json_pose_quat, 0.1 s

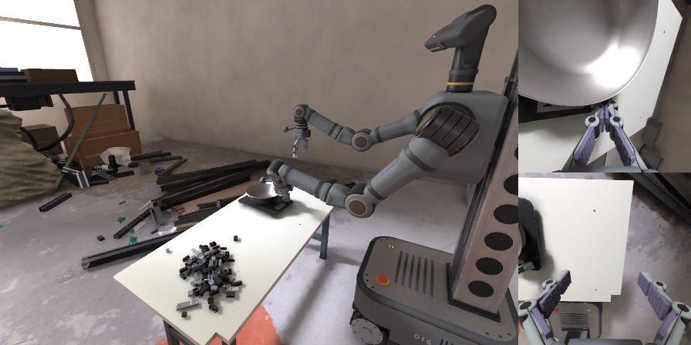R 641 -217 169, 0 0 -100, 0 -100 0, 106. L 586 33 37, 10 -58 -81, 14 -80 59, 0. Camera 113 950 553, 53 -77 -35, -83 -56 -2
{"right": {"position": [0.641, -0.217, 0.169], "rotation": [0.000, 1.000, 0.000, -0.001], "gripper": 0.106}, "left": {"position": [0.586, 0.033, 0.037], "rotation": [0.308, 0.947, 0.084, 0.026], "gripper": 0.000}}

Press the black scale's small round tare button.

{"left": {"position": [0.586, 0.033, 0.056]}}
